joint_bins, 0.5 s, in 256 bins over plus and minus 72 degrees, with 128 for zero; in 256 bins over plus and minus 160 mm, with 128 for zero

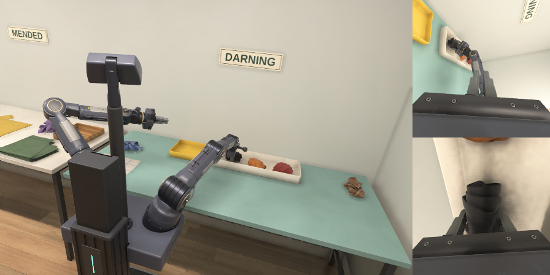R joints 9 75 -4 22 -9 40 78, 832 -324 46, 64 0 -77, -77 0 -64, 57. L joints 63 26 95 120 -159 -1 -174, 470 27 356, 63 -76 -18, -15 -34 93, 8. Torso joints 458. Base. Camera -791 -537 861, 89 23 -40, 28 -96 8

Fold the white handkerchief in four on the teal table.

128 145 130 90 128 149 125 182 128 128 128 128 128 128 128 20 128 128 128 128
